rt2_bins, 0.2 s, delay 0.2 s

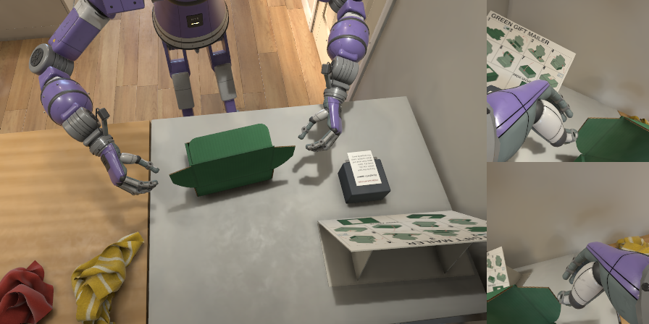R 560 -215 201, 22 82 -53, 97 -25 2, 22, tips 15 28 124, 21 65 126, 4 66 126, -13 66 121. L 552 219 188, 21 -83 -52, -97 -25 0, 22, tips 15 -28 124, 21 -65 125, 4 -66 126, -13 -66 122. Base. Camera 991 -73 1030, -44 11 -89, 25 97 -1

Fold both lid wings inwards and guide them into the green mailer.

0 128 128 128 128 128 128 195 128 128 128 128 128 128 128 128 128 128 128 128 128 128 128 128 128 128 196 128 128 128 128 128 128 128 128 128 128 128 128 128 128 128
